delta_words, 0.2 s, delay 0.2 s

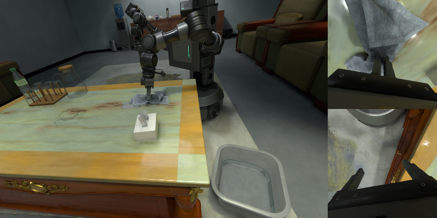R -213 281 1249, -1 100 0, 33 0 -94, 110. L -136 386 766, -17 98 -9, 17 -7 -98, 8. Camera 875, -6 53 85, 99 12 0

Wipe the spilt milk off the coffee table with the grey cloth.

R right 0 L left 38 down 13 near 50 tipnear 2 ccw 1 tipleft 1 close 4
